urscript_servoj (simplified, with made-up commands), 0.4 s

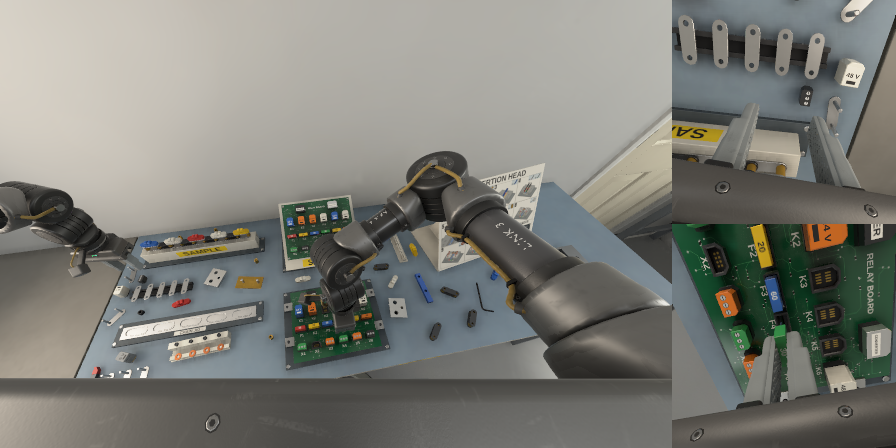R joints 80 -7 -117 114 -70 -20 109, 306 -11 87, 0 0 -100, 98 18 0, 8. L joints 90 67 -123 72 -58 10 -79, 446 636 117, 0 -1 -100, -7 100 -1, 45. Torso joints 899. Base. Head 0 52. Camera 125 1 738, 62 0 -79, 0 -100 0
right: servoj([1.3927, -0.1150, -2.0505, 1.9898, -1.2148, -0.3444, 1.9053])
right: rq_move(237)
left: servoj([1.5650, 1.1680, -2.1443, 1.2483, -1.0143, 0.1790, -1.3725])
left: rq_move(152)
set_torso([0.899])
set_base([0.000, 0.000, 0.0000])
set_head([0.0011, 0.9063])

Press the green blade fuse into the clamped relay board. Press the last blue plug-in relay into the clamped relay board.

right: servoj([1.3927, -0.1148, -2.0504, 1.9906, -1.2149, -0.3444, 1.9057])
right: rq_move(255)
left: servoj([1.5432, 1.1514, -2.1454, 1.1219, -1.0118, 0.2417, -1.3982])
set_base([0.000, 0.000, -0.0003])
